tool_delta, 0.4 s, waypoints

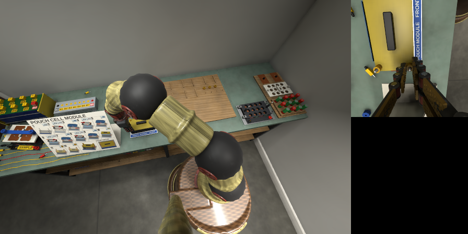R -304 852 342, 0 100 0, 20 -1 -98, 12. Camera 942, 0 89 45, 100 0 0

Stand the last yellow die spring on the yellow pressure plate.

R500500500500500500515
